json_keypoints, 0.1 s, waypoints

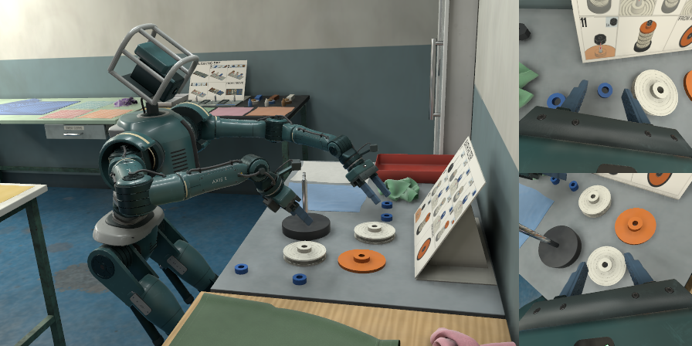R 528 -194 136, 45 44 -78, 68 -74 -3, 66. L 721 136 74, 65 -26 -71, -38 -93 -1, 62. Base. Camera 823 -1546 712, -27 91 -31, 96 27 -6
{"right": {"points": [474.2, -247.6, 229.1, 498.7, -162.5, 137.3, 557.1, -226.1, 134.5]}, "left": {"points": [642.8, 167.5, 158.9, 705.5, 97.9, 73.4, 736.7, 174.0, 73.9]}, "base": [0.0, 0.0, 0.000]}

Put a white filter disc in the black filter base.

{"right": {"points": [472.5, -245.2, 202.9, 496.0, -156.4, 114.2, 558.7, -217.2, 113.1]}, "left": {"points": [658.3, 160.4, 133.9, 721.2, 90.8, 48.5, 752.4, 166.9, 49.1]}, "base": [-0.5, -0.4, 0.000]}
